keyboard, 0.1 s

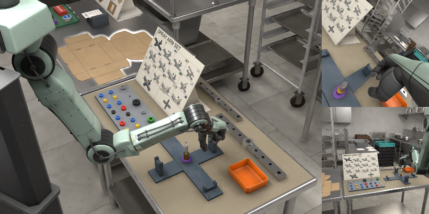R 140 1151 1211, -2 100 0, 64 1 77, 34, tips 20 29 148, 31 82 150, 8 82 149, -13 49 74. Base. Camera 1265, -3 62 78, 100 4 0

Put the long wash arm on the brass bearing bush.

> d23 w6 e3 z17 thumb 0 -1 0 index 0 2 0 middle 0 2 0 ring 0 1 1
